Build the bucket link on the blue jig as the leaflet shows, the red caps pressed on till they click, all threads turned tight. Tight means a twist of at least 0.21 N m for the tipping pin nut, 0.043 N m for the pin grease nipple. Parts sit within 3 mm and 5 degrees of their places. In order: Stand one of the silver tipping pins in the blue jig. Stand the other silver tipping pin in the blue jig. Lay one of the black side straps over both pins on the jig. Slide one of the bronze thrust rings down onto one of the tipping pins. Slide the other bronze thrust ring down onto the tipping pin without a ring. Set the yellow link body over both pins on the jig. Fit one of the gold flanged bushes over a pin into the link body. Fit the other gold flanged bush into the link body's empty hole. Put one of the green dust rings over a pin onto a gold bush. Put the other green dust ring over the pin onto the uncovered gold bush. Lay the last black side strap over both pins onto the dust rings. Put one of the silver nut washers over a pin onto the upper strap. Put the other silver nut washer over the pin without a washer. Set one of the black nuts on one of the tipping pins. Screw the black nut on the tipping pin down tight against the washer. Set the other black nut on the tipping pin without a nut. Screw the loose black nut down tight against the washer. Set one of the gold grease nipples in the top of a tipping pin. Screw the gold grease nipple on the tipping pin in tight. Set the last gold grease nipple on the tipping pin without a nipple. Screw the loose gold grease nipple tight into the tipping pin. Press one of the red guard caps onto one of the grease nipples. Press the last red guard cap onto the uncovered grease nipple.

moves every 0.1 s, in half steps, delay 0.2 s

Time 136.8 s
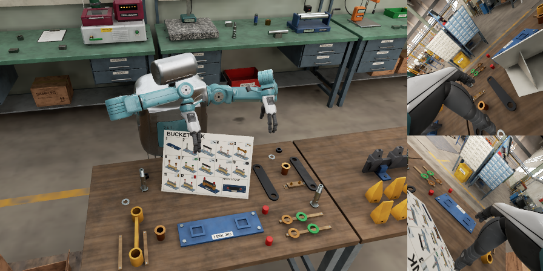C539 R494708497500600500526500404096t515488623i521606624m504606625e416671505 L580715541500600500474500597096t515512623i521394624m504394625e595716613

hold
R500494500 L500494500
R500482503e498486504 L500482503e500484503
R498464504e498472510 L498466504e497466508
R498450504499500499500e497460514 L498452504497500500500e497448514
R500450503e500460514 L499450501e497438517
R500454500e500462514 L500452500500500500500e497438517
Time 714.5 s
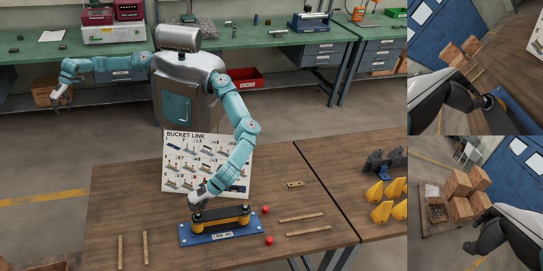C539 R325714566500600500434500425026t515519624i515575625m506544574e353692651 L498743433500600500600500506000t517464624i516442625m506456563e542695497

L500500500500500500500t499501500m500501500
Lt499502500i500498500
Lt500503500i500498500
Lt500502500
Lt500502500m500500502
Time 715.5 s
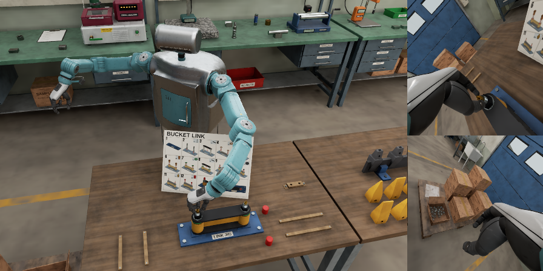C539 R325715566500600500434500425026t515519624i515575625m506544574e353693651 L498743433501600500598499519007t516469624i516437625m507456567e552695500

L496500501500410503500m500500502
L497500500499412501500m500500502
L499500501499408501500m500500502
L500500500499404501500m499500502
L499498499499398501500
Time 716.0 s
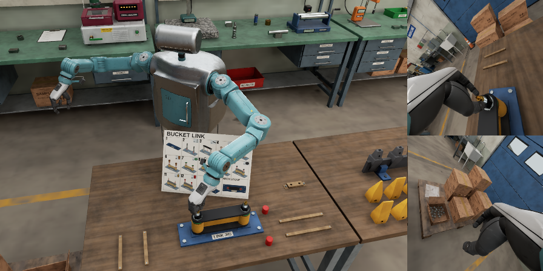C539 R325714566500600500434500425026t515519624i515575625m506544574e353693651 L498743433501600500555499584008t515470624i515437625m507457573e562694505

L500498497500392500500
L500500497500390500500
L499500499500390500500
L500500500500390500500
L500500503501390499500
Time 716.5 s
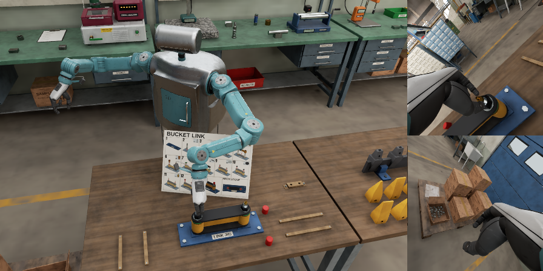C539 R325714566500600500434500425026t515519624i515575625m506544574e353693651 L498743433499600500465500594008t515470624i515437625m506457574e547698499

L500500503501402499500t500496500i500504500e391494485
L497502503501418499500
L500500503501446499500i500504500
L500502503t500501500i500501500
L501502501501516499500t500497499i500504499m500500499
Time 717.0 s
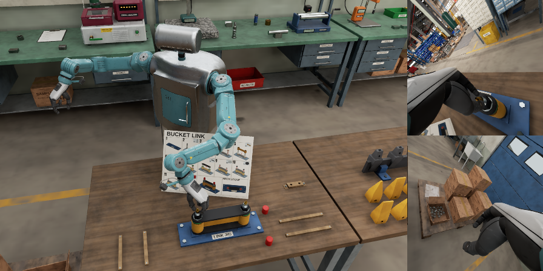C539 R325714566500600500434500425026t515519624i515575625m506544574e353692652 L498743433499600500406500535004t515467624i516440625m506457574e523697496

L500500500500550500500t501492497i502509497m500500497
L500500500500578500500t501491498
L500500500500596500500m500500497e606498512
L501500501500606500500t500491498i501507498m501500497
L501500501500608500500t500490497i501508497m501500497
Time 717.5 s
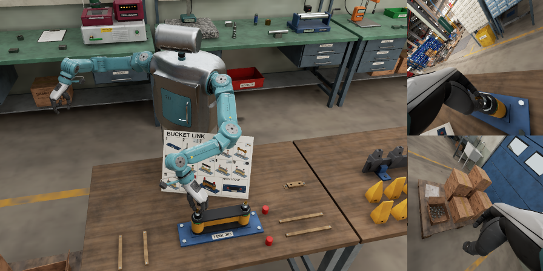C539 R325715566500600500434500425026t515519624i515575625m506544574e353692652 L498743433500600500425500566000t516465624i517443624m506457571e538698497

L503500500501610501500t499489496i501510496m500500497
L503500500501610501500m500500497
L506500500500606500500t498489496i502511496m500500497
L507500499500598500500m500500497
L507498499500594500500t496491497m500500497
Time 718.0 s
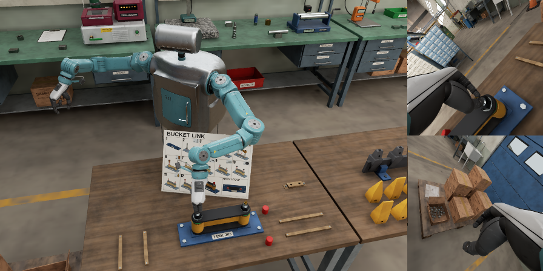C539 R325715566500600500434500425026t515519624i515575625m506544574e353692652 L497743433500600500512500599000t518462623i516444624m506456567e560695504

L506498497500590503500
L509498495500588503500
L510500493500590500500m500499499
L507500493500592500500t498494498
L506500494500588500500
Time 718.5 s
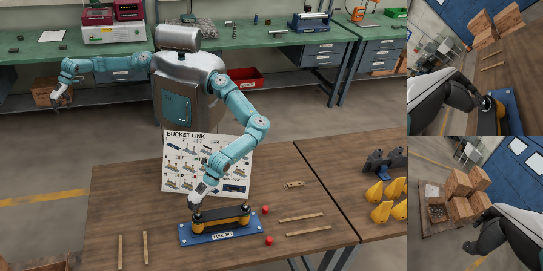C539 R325715566500600500434500425026t515519624i515575625m506544574e353692652 L498743434500600500582499558000t519458622i518447623m507456564e558696503

L504502496500580500500
L501500499500556500500t497498499i500505498m500500501
Lt496502501i499500500m500500504
L500500497500504500500t496512502i498490502m500501509
Lt496513502i498488502m500501509
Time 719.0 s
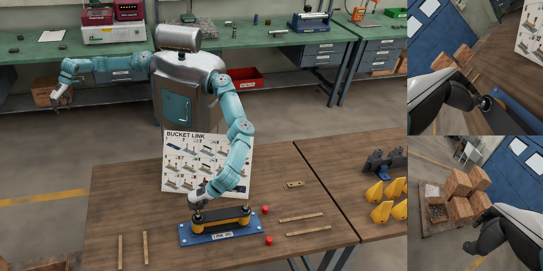C539 R325715566500600500434500425026t515519624i515575625m506544574e353692651 L498743434500600500600500497000t519458622i517447623m507455563e540694497

Lt495514502
L499500499501498501500t496509501i499494501m500500503
Lt499503500i500498500
Lt500499500
Lt501498500i500501500
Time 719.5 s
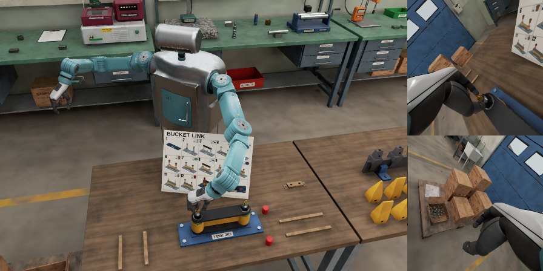C539 R325715566500600500434500425026t515519624i515575625m506544574e353692651 L498743433500600500600500497013t514473624i515435626m507456573e540694497

hold
hold
L501500499499480499500t500498500i500502500e541504511
L501500499499456499500t500499500i500501500
L501502501500438500500
L499500501500426503500
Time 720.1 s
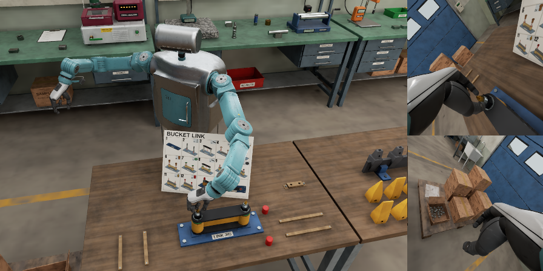C539 R325715566500600500434500425026t515519624i515575625m506544574e353693651 L498743433501600500600499507010t515471624i515436626m507456574e547695499

L499500501500422503500
L499498501500422503500
L500500500499432501500
L500500500499444501500t500499500i500501500
L500500500501460501500
